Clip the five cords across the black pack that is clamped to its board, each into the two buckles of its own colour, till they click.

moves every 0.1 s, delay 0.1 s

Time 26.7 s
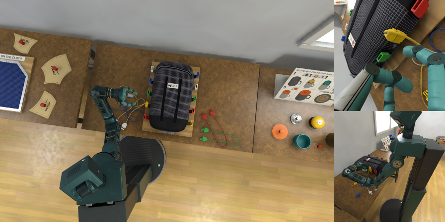C584 R442830309575566494434575503052t500529607i532518653m468518652e404841260

R500475500e499479501
R500474500e499478502
R500479500e500480500
R501481500e500481499
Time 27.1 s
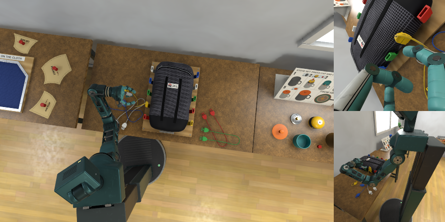C584 R442820309575566494434575503052t500530606i532518653m468518652e404832261

R501481500e500481499
R500482500e500481499
R500486500e501482497
Re501490496
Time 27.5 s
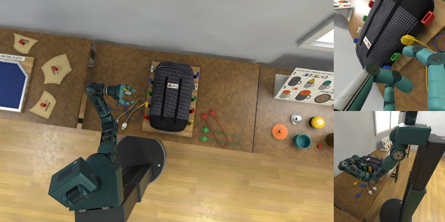C584 R442812309575566494434575503052t500529606i532518653m468518652e404824260

R500499500
hold
hold
hold
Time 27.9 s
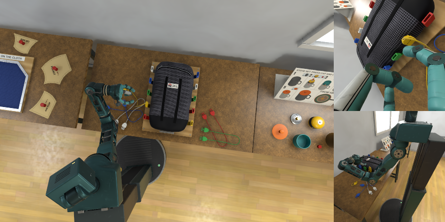C584 R442812309575566494434575503052t500530606i532518653m468518652e404823260

R501506504508500501500
R501515508517500503500
R502523512525501506500
R502528516532501507500
